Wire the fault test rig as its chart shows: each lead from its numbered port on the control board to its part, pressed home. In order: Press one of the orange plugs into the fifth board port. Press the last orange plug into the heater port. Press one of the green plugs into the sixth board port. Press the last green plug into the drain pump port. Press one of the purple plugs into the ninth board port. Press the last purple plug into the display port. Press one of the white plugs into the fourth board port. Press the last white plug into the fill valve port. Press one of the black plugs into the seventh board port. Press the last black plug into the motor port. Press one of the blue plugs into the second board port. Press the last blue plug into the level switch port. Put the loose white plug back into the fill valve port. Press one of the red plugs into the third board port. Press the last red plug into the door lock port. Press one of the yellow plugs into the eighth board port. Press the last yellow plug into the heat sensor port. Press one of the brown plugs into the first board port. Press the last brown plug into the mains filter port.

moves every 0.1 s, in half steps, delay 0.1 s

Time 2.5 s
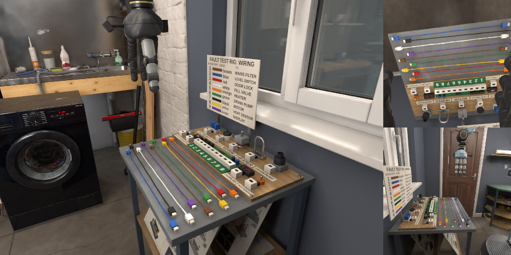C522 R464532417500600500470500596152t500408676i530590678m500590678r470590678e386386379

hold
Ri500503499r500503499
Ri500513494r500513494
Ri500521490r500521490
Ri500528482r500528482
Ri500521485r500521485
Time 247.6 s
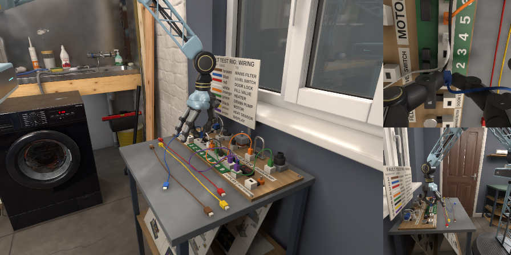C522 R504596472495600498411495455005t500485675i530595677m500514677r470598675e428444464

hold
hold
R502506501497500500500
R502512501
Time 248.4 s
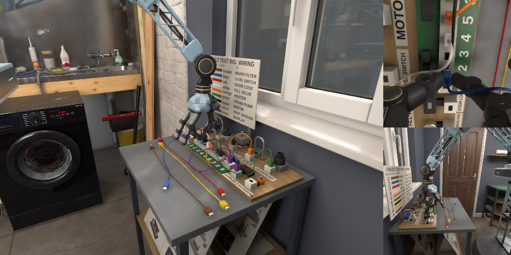C522 R504600473495600496411494455005t500485675i530595677m500514677r470598675e428447466

R501526498
R500528497
R498524499
hold
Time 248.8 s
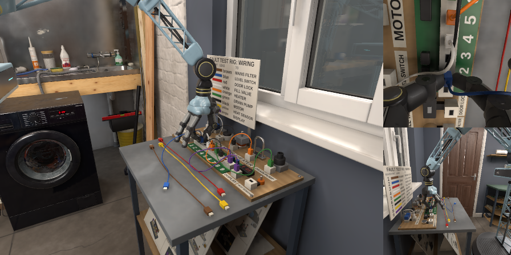C522 R505602473496600496411494455005t500486674i530595677m500514677r470598675e429449466

hold
hold
R498504499t500515494i500499500m500475489r500499500
R500498500t500512495m500479491
R500498500t500507497i500508496m500485494r500506496
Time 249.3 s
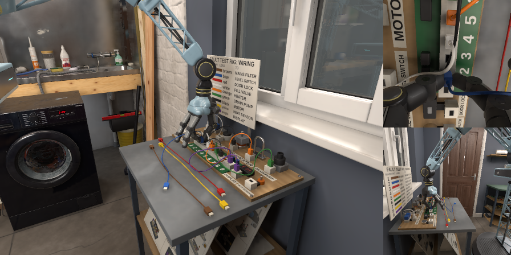C522 R505602472495600496411494455005t500486675i530594677m500514677r470597676e429449466

Rt500498499i500519489m500498498r500517490
Rt500491501i500520488m500506500r500524485
Rt500491501i500516490m500508501r500519487
Rt500491501i500513490m500508501r500513490
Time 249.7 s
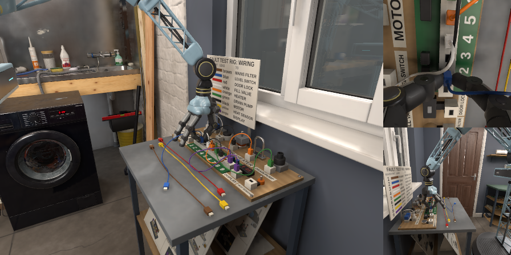C522 R505602472495600496411494455010t500483675i530608669m500516677r470612667e429449466

Rt500495501i500510493m500505501
Rt500498500i500509493m500501500
R501496498i500505496
R503474500t500501500
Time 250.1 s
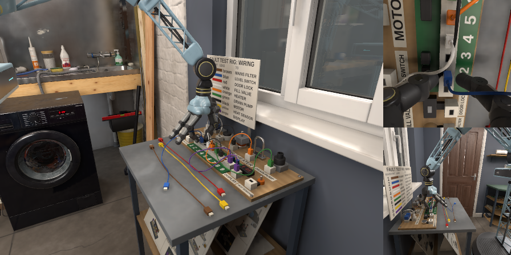C522 R505602473495600496411494455024t500475676i530624658m500523678r470624658e429449466

R502446501
R500414503i500503497
R500398500t500501500i500503497m500498500e470432483
R498400496t500502499i500502498m500496499
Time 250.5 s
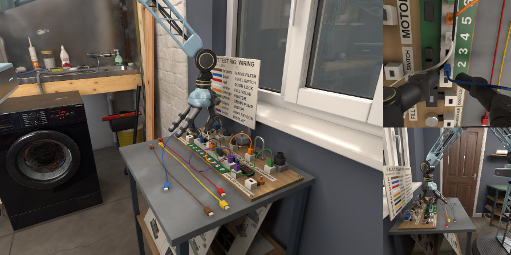C522 R505589473496600496411495455023t500476676i530622660m500522678r470624657e424438464

R490416483t500503499i500499501m500494498r500496503
R474452458500502500500t500501500i500503497m500499500r500500499
R458484436501504498500t500503499i500502498m500497499r500499501
R446508415502504497500t500500501i500505496m500503501r500503497
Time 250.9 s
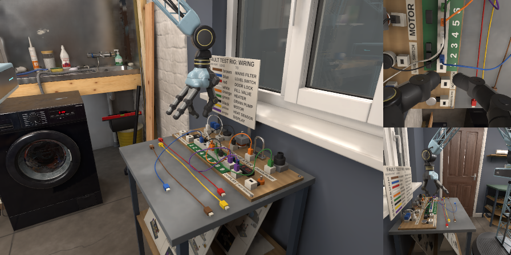C522 R501575467496600497411495455017t500478675i530621660m500518677r470622659e419426459

R441516409m500502501
R438524406501502498500t500499501
R438530409501502498500i500502498
R441536409501502498500r500503497e526474445
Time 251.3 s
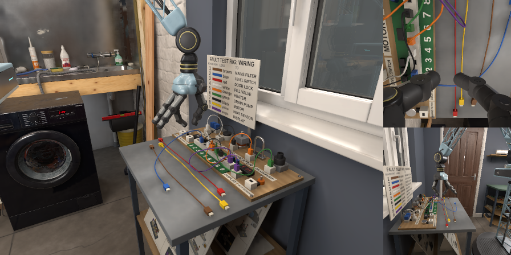C522 R489579448499600499410498457019t500478676i530625657m500520678r470620661e419418450

R442542410r500503497
R446550412500502500500r500503497
R448556416r500503497
R449556417r500503497e560510433
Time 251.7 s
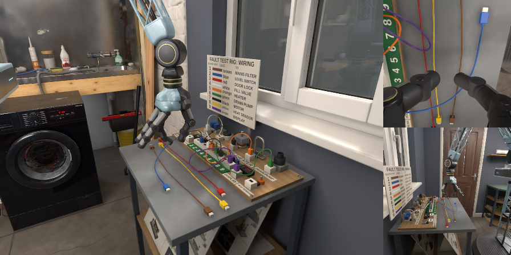C522 R479587432500600499409500458019t500478676i530625657m500520678r470618663e426415441

R451552419502500501500e559514434
R459542435e549514444
R469530454e538512449
R484516475e522506467
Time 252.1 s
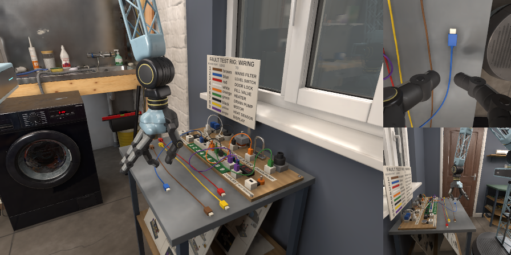C522 R468598415500600500409500458019t500478676i530625657m500520678r470616665e439418425

Rr500506495e507502488
hold
hold
R508512489r500505496
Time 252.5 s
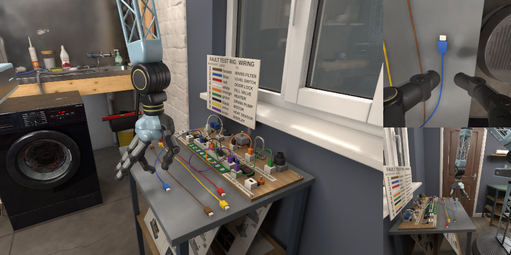C522 R467600413500600500409500458019t500478676i530625657m500520678r470618663e440419423

R520524477r500505496
R525530474r500505496
R522530477r500504496
R513530482r500503497
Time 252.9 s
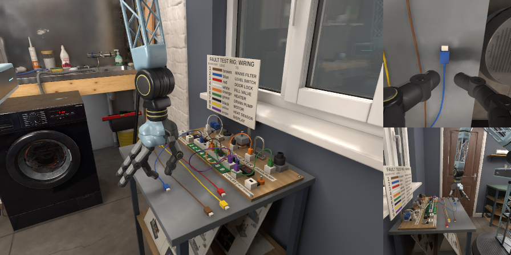C522 R470604409500600500409500458019t500478676i530625657m500520678r470622660e445422420

R507528490
R502526497
R500522500
R500514500
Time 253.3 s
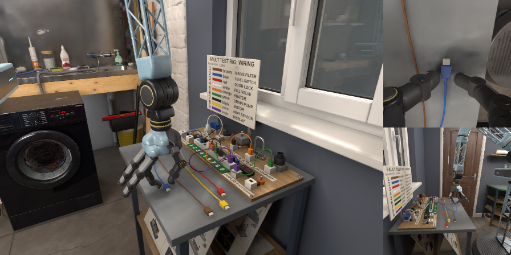C522 R472610407500600500409499458019t500478676i530625657m500520678r470624657e451429415

hold
R498506499500500500500t500503500m500497500
Rt500504500m500495500
hold
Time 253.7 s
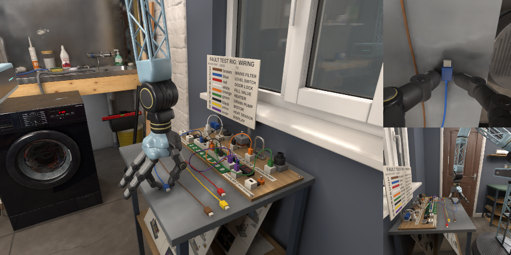C522 R472611407500600500409500458017t500479675i530625657m500519678r470624657e452428413

Rt500504500m500495500
Rt500499500m500499500
Rt500503499i500496503m500495498r500497503
Ri500493506m500494498r500493506
Rt500504499i500493506
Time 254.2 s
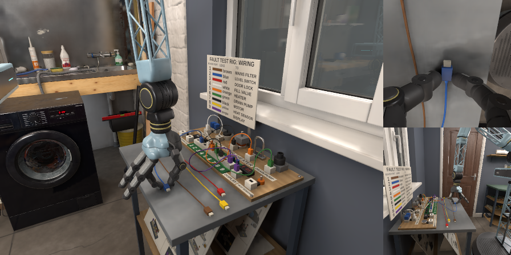C522 R472611407500600500409501458013t500480675i530623658m500516678r470624658e452428413

Ri500492506r500492506
Ri500492506r500492506
Ri500492506r500492506
R498492499i500492505r500492505
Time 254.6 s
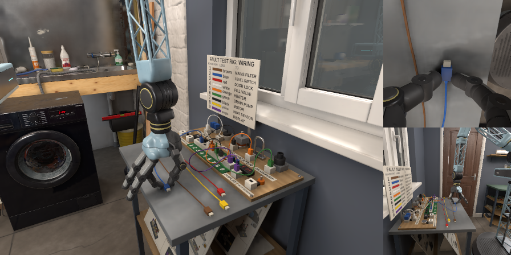C522 R472611407501600500409501458012t500480675i530614666m500516678r470614666e452428413

R498470499
R502444501
R504426501i500498501r500497501
R520428497500506500500
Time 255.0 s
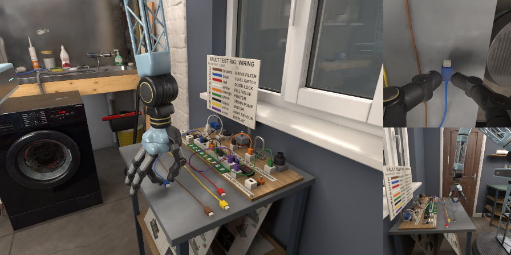C522 R472603406500600500409500458012t500480675i530607670m500516678r470607670e444421419

R543444492500514500500
R568468489499522502500
R588488486499528502500
R599502484498532499500
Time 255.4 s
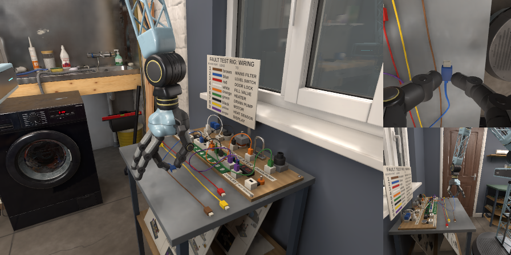C522 R483593405500600501405500469012t500480676i530606670m500516678r470605670e439421429

R603506482498534499500
R603506482498534499500
R602506484501532498500
R602506484501532498500
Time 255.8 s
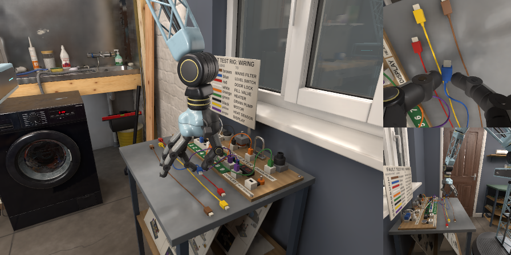C522 R504594401499600500400499493012t500480676i530606670m500516678r470605670e445433435

R602504481500534497500
R599506484500532497500
R596510484500528497500e538560489
R584514485501520498500
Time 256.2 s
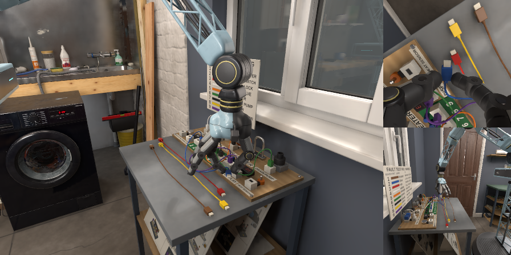C522 R525595398499600500401499517012t500480676i530606670m500516678r470605670e453447435

R564518488501510498500
R538516493
R515508496
hold
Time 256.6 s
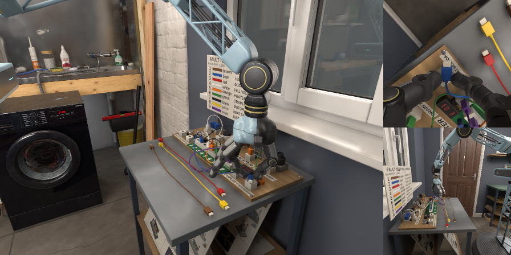C522 R537598396499600500403499524012t500480676i530606670m500516678r470605670e457454432

R499498502500500497500
R499500502
hold
hold
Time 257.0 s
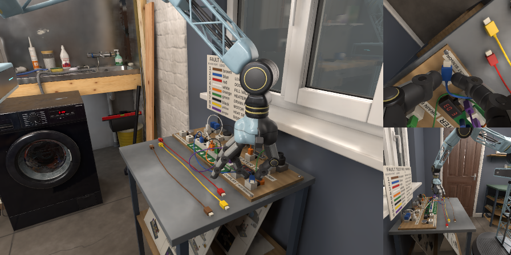C522 R537598396500600500403500524012t500480676i530606670m500516678r470605670e457454433

R503512500
R503524500
R503528500
R502522501
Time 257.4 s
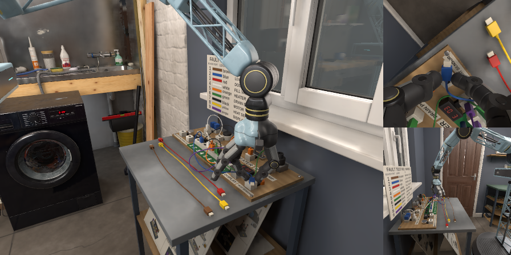C522 R537601396500600500403500524012t500480676i530606670m500516678r470605670e458457432

R502518501
R500518500
R501514498
R498502499
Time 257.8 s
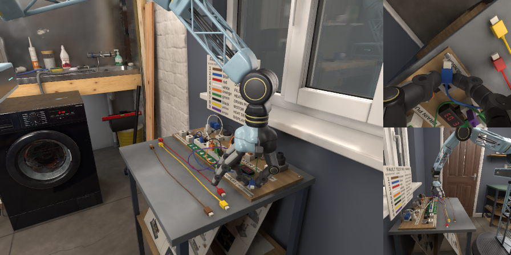C522 R538605396500600500403500524012t500481675i530606670m500516678r470605670e459459432

R499486502502498501500
R498474503504494501500
R498474506510488500500
R496482509514484501500t500504499
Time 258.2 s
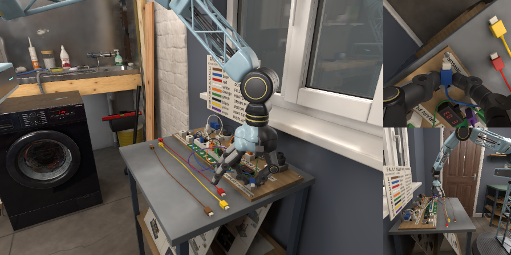C522 R537603396500600501402500522010t500481675i530606670m500515678r470605670e458457432

R495492514520480503500
R492498517523476502500
R492498517526474502500
R491498518526474502500t500503499
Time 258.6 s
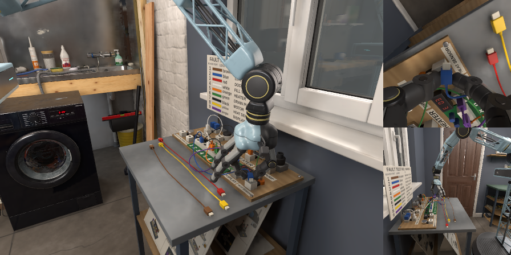C522 R536600400498599516400497505010t500482675i530606670m500515678r470605670e462451419

R492498517526474502500
R494498518526474502500
R494498518527474500500
R494500518527474500500
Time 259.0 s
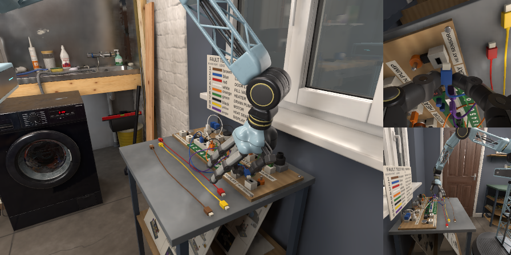C522 R534600404492594532401497485010t500482675i530606670m500515678r470605670e465451408

R494506515528476503500
R495514514526480505500
R498524506524488505500
R500526500519496504500
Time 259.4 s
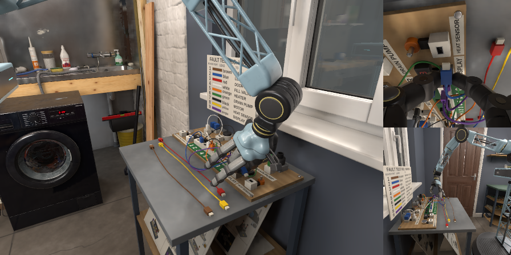C522 R533601408484587547405500469010t500482675i530606670m500515678r470605670e470458398

R500520493509500502500
R503508492498500499500
R503494492492500497500
R502488491488500496500e490476517
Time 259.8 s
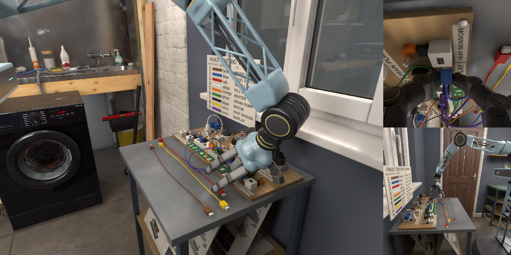C522 R534605407483585551405500468010t500482675i530606670m500515678r470605670e471461396

R503486490486502495500e487472520
R503488492485500494500e488476526
R503488492485500496500
R503490490485500496500m500494498
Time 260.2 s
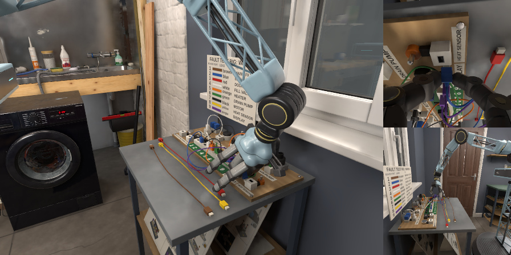C522 R534602405486590542405501468011t500481675i530606670m500516678r470605670e468456400

R504492488484500495500
R504492488485500494500
R503496492490500497500
R500498497
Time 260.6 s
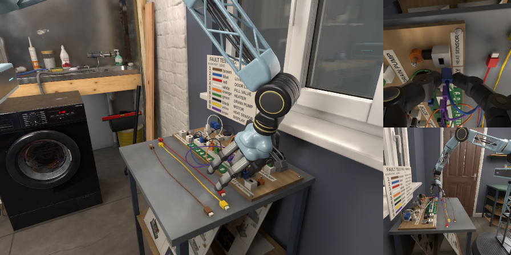C522 R535601402489593534405500468012t500481676i530606670m500516678r470605670e466453405

hold
hold
hold
hold
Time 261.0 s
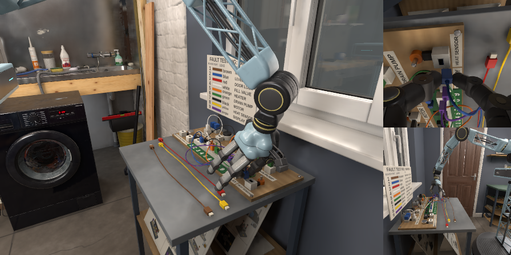C522 R535600402489594532405500468012t500481676i530606670m500516678r470605670e466453406

Rt500506498m500490496r500502500
R500496500t500512496i500501500m500480492
R500474503500504500500t500519492i500498501m500470485r500499501
R500446507500508500500t500521490i500494503m500468483r500494503
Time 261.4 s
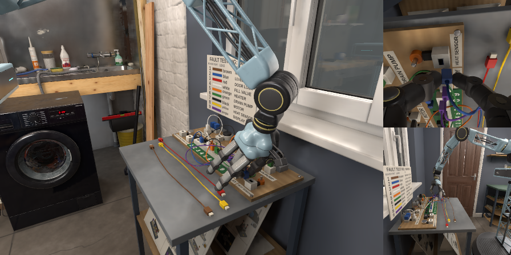C522 R535600402489594532405500468010t500482676i530607670m500515678r470607670e465452406

R498418516500516500500t500521490i500493504m500468483r500494503
R495404526500526500500i500492504r500493504
R494414545502534501500r500493503
R491436563502538501500i500495502r500494503
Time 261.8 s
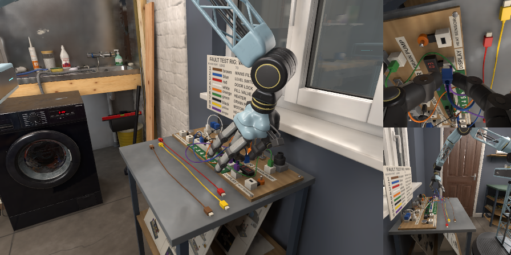C522 R535583406495594534401500483009t500482675i530599674m500515678r470600674e458437411

R489466579500538503500
R487484590499538502500
R487496595499538502500e465478554
R487500598502538501500e466482552
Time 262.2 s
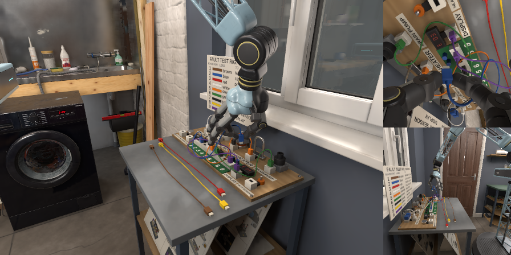C522 R532576423503594534401499511009t500483675i530595676m500515678r470595676e449430422

R488500596502538501500e465488557
R487500598500538500500
R486498599500540500500
R484498598500540500500
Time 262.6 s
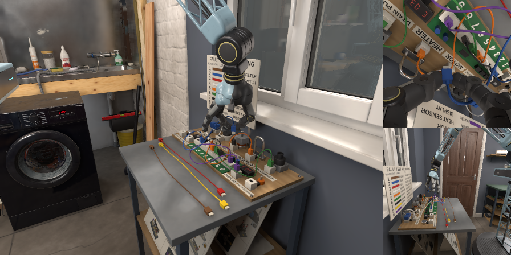C522 R530576444512594533408498539009t500483675i530595676m500515678r470595676e441428435

R486498596500538500500
R486500599500538500500
R486500599500538500500
R487502598500538500500
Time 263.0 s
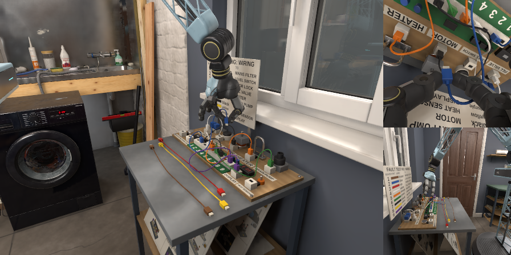C522 R527576464520594529423497564009t500483675i530595676m500515678r470595676e431429450

R489514592500538500500
R488534583500538500500
R493562562500534500500
R495584541501528498500
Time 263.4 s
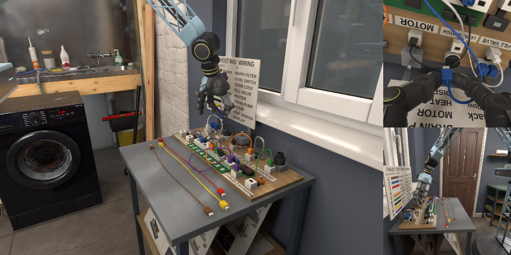C522 R525581483526594522443496582009t500483675i530595676m500515678r470595676e422439466

R500582520501520498500
R498562509501514498500e514540511
R498532503e512518501
hold
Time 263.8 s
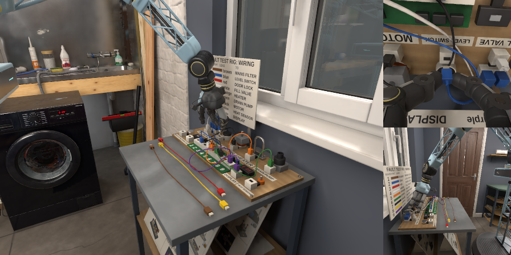C522 R524596487529594519455496589009t500483675i530595676m500515678r470595676e424448470

hold
hold
R498506493503498502500
R494512488506498505500
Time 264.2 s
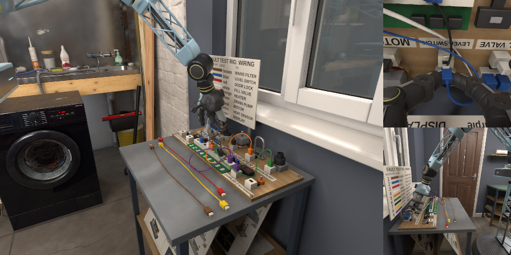C522 R524596487529594519455496589009t500483675i530595676m500515678r470595676e425448469

R497514488
R503510492
R512506504
R519502512
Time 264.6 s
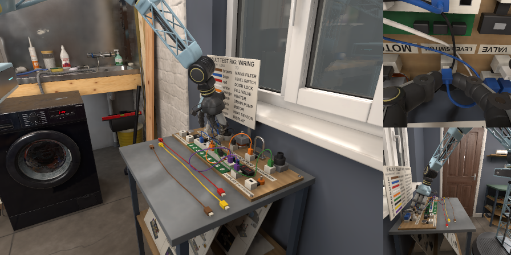C522 R524599485527594522455493589009t500483675i530595676m500515678r470595676e428449467

R511500516
R496500519
R483498510
R479498494
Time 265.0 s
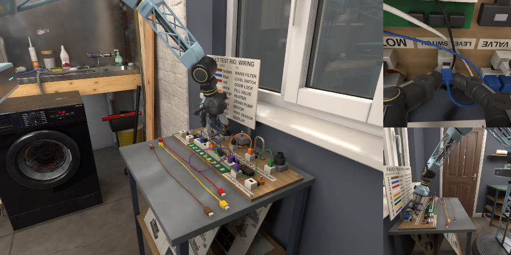C522 R525599489527594522454492589009t500483675i530595676m500515678r470595676e427450469

R493498490
R507500490
R510506497
R504512498
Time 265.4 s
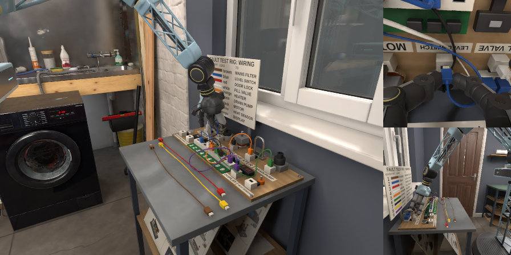C522 R525599487527594522455493589009t500483675i530595676m500515678r470595676e428450468

R500514500
R500518500
R500522500
R498524499
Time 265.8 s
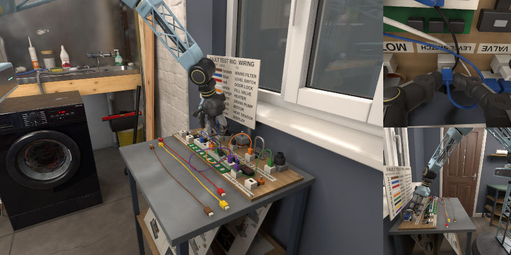C522 R525601487527594522454492589009t500483675i530595676m500515678r470595676e428451468

R498522499
hold
hold
R500506500t500517493i500499501m500470486r500499500
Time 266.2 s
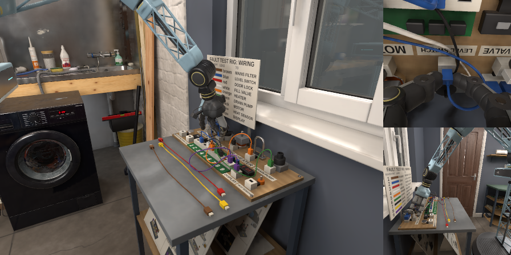C522 R525602487527594522454492589009t500483674i530595676m500515677r470595676e429452467

R500498500t500515494m500475488
R500498500t500510496i500507497m500482492r500507496
Rt500500499i500517491m500496497r500520489
Rt500494501i500522487m500505500r500522487
